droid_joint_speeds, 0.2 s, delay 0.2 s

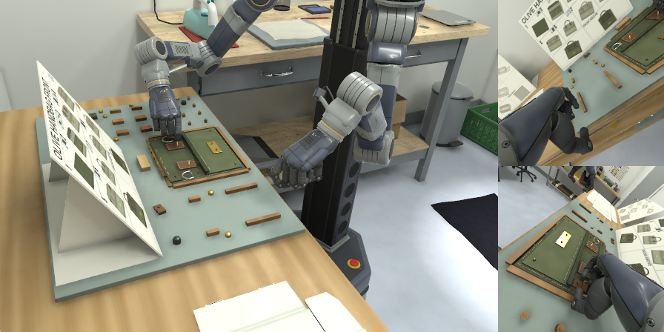R joints 56 40 -67 94 69 -83 -45, 458 -159 22, -4 5 -100, 39 92 3, 12, tips 18 29 107, 17 68 109, 7 44 68, -10 41 61, -21 41 55. L joints 39 18 -20 116 28 -100 -26, 439 258 74, 1 2 -100, -93 36 0, 25, tips 17 -19 106, 17 -75 107, 6 -44 74, -10 -40 66, -21 -39 60. Torso joints 553. Base. Camera 1077 735 640, -60 -58 -55, -72 70 4

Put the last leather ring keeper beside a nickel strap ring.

[0.48, -0.22, -0.01, 0.53, -0.38, -0.10, 0.56, 0.88, 0.000, 0.000, 0.000, 0.000, -0.008, -0.002, 0.000, 0.000, 0.018, 0.000, 0.000, 0.005, 0.003, 0.002, 0.006, -0.40, 0.56, -0.19, -0.90, 0.45, 0.35, -0.69, 0.74, 0.000, 0.000, 0.000, 0.000, 0.000, 0.000, 0.000, 0.000, 0.000, 0.000, 0.000, 0.000, 0.000, 0.000, 0.000, 0.000, 0.000, 0.000, 0.00]
